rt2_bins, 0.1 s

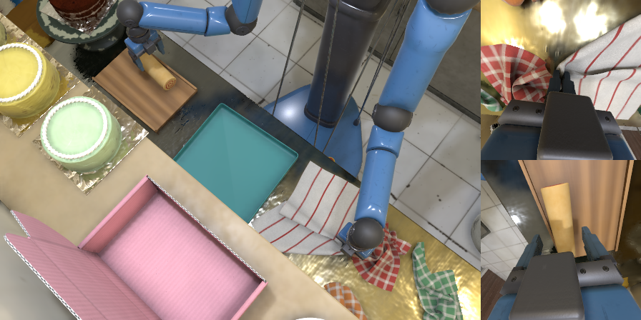R 311 -512 928, 0 -1 -100, 97 -25 0, 80. L 506 331 846, 1 0 -100, -20 -98 0, 8. Base. Camera 769 198 2078, -25 -22 -94, -53 85 -5

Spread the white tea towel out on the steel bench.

0 128 128 128 128 128 128 39 128 127 128 128 128 128 238 128 128 128
